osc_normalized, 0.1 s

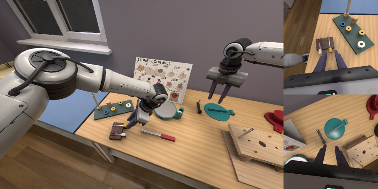R 479 -446 154, -5 -17 -98, -84 -52 14, 38. L 436 33 58, 8 51 -86, 99 -16 0, 34. Base. Camera 153 -8 519, 74 -7 -67, -10 -100 0

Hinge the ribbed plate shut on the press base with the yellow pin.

[0.014, -0.060, -0.031, -0.013, -0.024, -0.107, 0.41, 0.000, 0.000, 0.000, 0.000, 0.000, 0.000, 0.47, 0.000, 0.000, 0.000]
